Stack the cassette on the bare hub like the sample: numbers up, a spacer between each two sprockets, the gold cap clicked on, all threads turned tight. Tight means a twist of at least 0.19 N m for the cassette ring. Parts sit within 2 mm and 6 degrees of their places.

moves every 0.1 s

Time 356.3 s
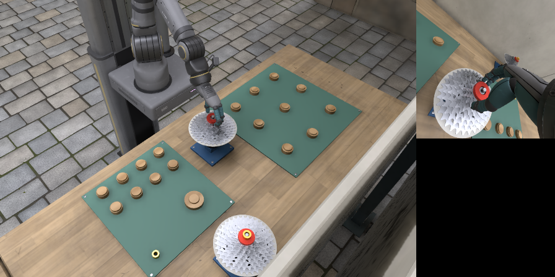C550 R506685426500600501554501416049t512508605i520570606m505571605e451604506

R498500498499452500500
R499500498499451500500
R500499497499444499500
R500499497499437499500
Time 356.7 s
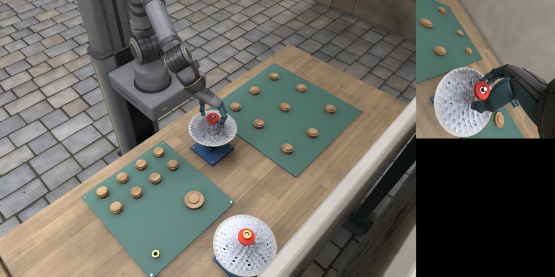C550 R506685426499600501591501459049t512508605i520570606m505571605e448604498

R501498496499430499500
R501498497499428499500
R500499497500427499500
R500500498501427499500
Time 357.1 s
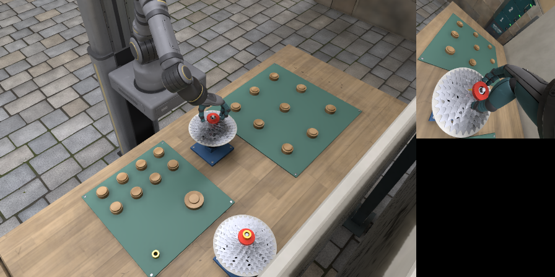C550 R506684425499600499596501528049t512508605i520570606m505571605e457606482

R500500499501427499500
R500500499501427500500
R500500500501427500500
R501500500500427500500
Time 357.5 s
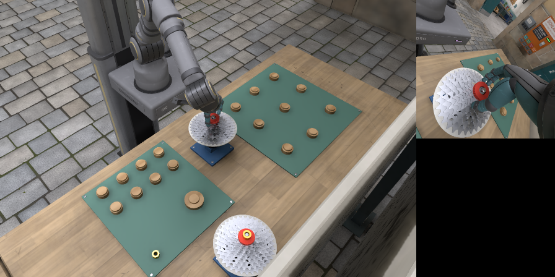C550 R506685425500600500544500590049t512508605i520570606m505571605e467614468

R501500500500428500500
R501499501500431500500
R500499501501449501500
R500499501501471500500
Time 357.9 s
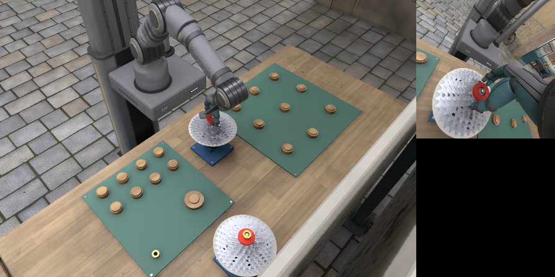C550 R507685426500600500465500594049t512508605i520570606m505571605e474620463

hold
R500500500500497500500
hold
hold
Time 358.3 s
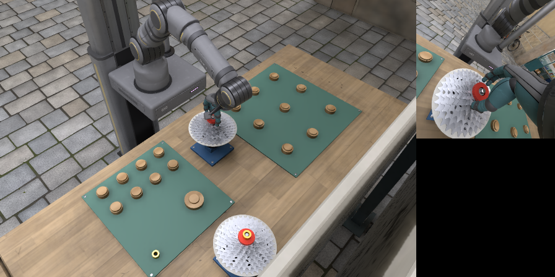C550 R507685426500600500460499592049t512508605i520570606m505571605e474620463

Rt500506500i500495500m500495500
Ri500490500m500489500
Rt500506500i500490500
Rt500505500i500494500m500495500
